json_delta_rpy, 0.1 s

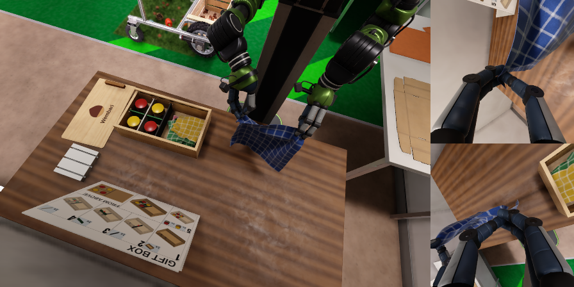R 476 -112 288, 34 22 -91, -36 -86 -35, 0, tips 0 -3 144, 12 1 145, -12 3 146. L 486 80 310, 77 -6 -64, -64 -10 -76, 0, tips 0 4 146, 12 -2 147, -12 -5 147. Base. Camera 845 -106 813, -41 -8 -91, -34 94 7

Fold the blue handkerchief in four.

{"right": {"position": {"x": -1.1, "y": 2.2, "z": -2.3}, "rotation": {"roll": 0.4, "pitch": -1.5, "yaw": 0.8}}, "left": {"position": {"x": 3.8, "y": -0.8, "z": 3.9}, "rotation": {"roll": 2.1, "pitch": -1.1, "yaw": -1.9}}}
